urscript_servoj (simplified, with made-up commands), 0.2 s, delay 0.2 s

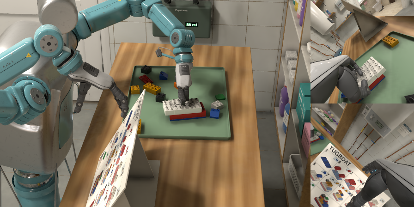R joints 52 124 5 113 123 -81 22, 370 -392 320, 0 0 -100, 100 0 0, 96, tips 15 -12 123, 21 106 124, 4 106 125. L joints 123 35 -112 94 124 -45 -34, 553 79 49, 0 -1 -100, -20 98 -1, 8, tips 18 -31 107, 18 -62 108, 7 -44 66. Torso joints 170. Base. Camera 620 -1457 1036, -9 84 -54, 100 10 -1
right: servoj([0.9014, 2.1606, 0.0859, 1.9808, 2.1447, -1.4064, 0.3890])
right: rq_move(0)
right: set_thumb([0.015, -0.012, 0.123])
right: set_index([0.021, 0.106, 0.124])
right: set_middle([0.004, 0.106, 0.125])
left: servoj([2.1447, 0.6154, -1.9545, 1.6446, 2.1696, -0.7816, -0.5998])
left: rq_move(235)
left: set_thumb([0.018, -0.031, 0.107])
left: set_index([0.018, -0.062, 0.108])
left: set_middle([0.007, -0.044, 0.066])
set_torso([0.170])
set_base([0.000, 0.000, 0.0000])

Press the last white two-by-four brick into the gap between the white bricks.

right: servoj([0.9006, 2.1608, 0.0864, 1.9804, 2.1448, -1.4062, 0.3890])
left: servoj([2.1498, 0.6168, -1.9486, 1.6442, 2.1718, -0.7896, -0.5977])
left: rq_move(224)
left: set_thumb([0.018, -0.029, 0.107])
left: set_index([0.018, -0.065, 0.108])
left: set_middle([0.007, -0.044, 0.067])
set_base([0.000, 0.000, 0.0001])
